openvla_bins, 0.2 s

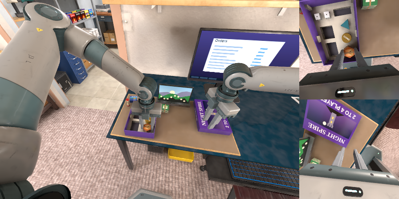R 282 110 558, 0 72 70, 17 69 -70, 36. L -13 144 616, 0 72 70, 99 9 -9, 41. Base. Camera 588, 0 -71 -70

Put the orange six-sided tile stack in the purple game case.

128 128 128 128 128 128 72 128 132 132 128 128 128 74 128 128 128
